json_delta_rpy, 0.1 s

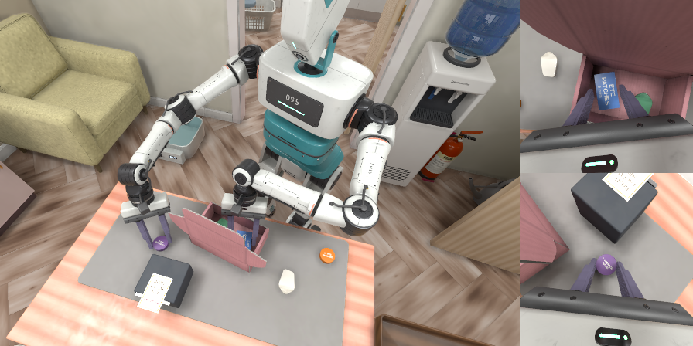R 662 -117 29, 20 33 -92, 85 -53 0, 47. L 493 94 54, 29 19 -94, 54 -84 0, 61. Base. Camera 749 324 875, -49 -35 -80, -62 78 4

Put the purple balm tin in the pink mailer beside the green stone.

{"right": {"position": {"x": -7.1, "y": -0.7, "z": 10.8}, "rotation": {"roll": 0.0, "pitch": 0.0, "yaw": -1.0}, "grip": 0.33}, "left": {"position": {"x": 0.2, "y": 4.5, "z": 18.4}, "rotation": {"roll": 0.0, "pitch": 0.4, "yaw": -1.5}, "grip": 0.44}}
